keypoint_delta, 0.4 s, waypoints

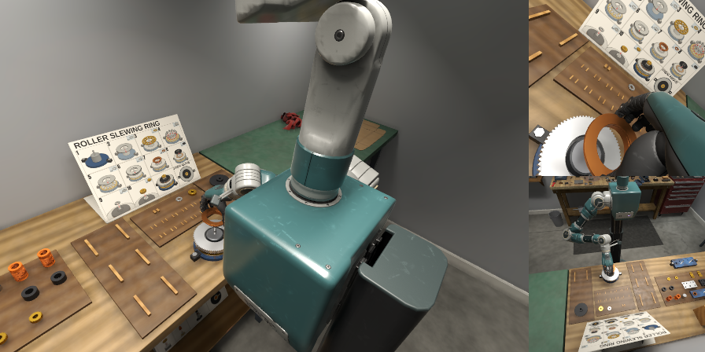R -91 625 651, -1 100 0, -79 -1 61, 83, tips 16 0 125, 21 97 125, 4 98 125, -12 92 121, -28 94 107. Base. Camera 757, 6 57 82, 99 -11 0

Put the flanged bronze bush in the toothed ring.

R498547492488498505516501493t501538498i499478501m501487500r501497500l500501500
